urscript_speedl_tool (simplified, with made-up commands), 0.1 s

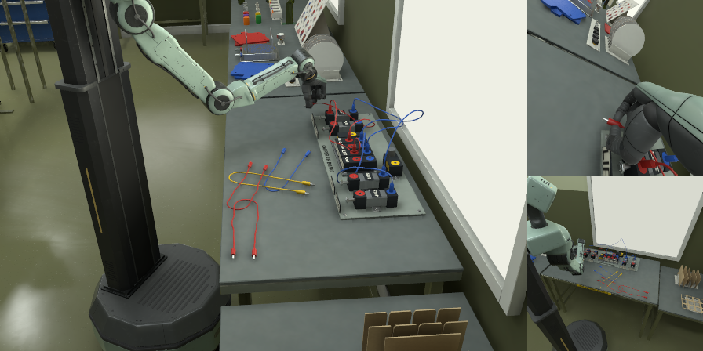R 166 856 1978, 6 100 -3, 43 0 90, 0, tips 22 41 128, 25 68 130, 8 54 76, -14 51 68. Base. Camera 906, -2 51 86, 100 4 0

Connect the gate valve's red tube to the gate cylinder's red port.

speedl(in_tool([-0.011, 0.001, -0.149, 0.00, 0.00, 0.00]), a=5)
rq_move(255)
set_thumb([0.010, 0.060, -0.030])
set_index([0.010, -0.050, -0.030])
set_middle([0.000, 0.000, 0.000])
set_ring([0.000, 0.000, 0.000])
set_base([0.000, 0.000, 0.00])
